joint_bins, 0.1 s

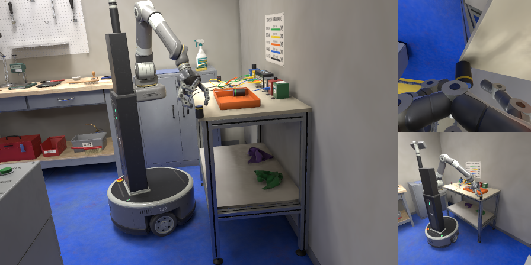R joints 95 24 15 106 -19 23 -78, 149 -656 929, 9 -51 -86, 100 3 9, 55, tips 0 -37 169, 30 -49 55, 0 41 178, -30 -50 52. Torso joints 660. Base. Camera -406 -2128 1274, 33 89 -30, 93 -37 -8

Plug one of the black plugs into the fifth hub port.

130 131 129 126 129 126 127 92 128 128 128 128 128 128 128 128 128 128 128 128 128 128 128 128
